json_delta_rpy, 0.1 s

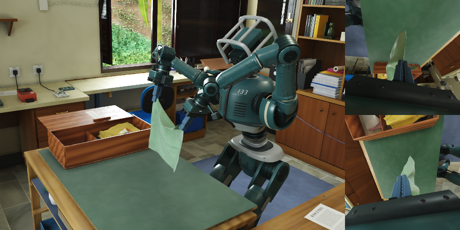R 436 -165 333, 29 2 -96, -95 -10 -29, 2. L 429 43 267, 28 -41 -87, 96 13 25, 2. Base. Camera 1230 1089 764, -55 -77 -32, -82 57 3

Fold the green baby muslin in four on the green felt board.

{"right": {"position": {"x": -3.4, "y": 0.8, "z": -4.1}, "rotation": {"roll": 1.5, "pitch": -0.6, "yaw": -1.5}, "grip": 0.00}, "left": {"position": {"x": -1.9, "y": 1.8, "z": 0.0}, "rotation": {"roll": 2.1, "pitch": -0.4, "yaw": 0.2}, "grip": 0.04}}
